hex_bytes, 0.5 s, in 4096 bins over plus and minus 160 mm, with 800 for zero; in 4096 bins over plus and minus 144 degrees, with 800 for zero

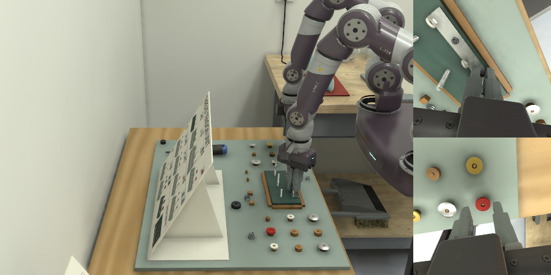R 278 722 1484, 0 100 0, -1 0 100, 32. L 250 737 1186, 0 100 0, 73 0 -68, 8. Base. Camera 781, 0 44 90, 100 0 0

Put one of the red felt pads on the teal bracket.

80480C8D8800800800AA08077FA7FF8077FF802C24800800800
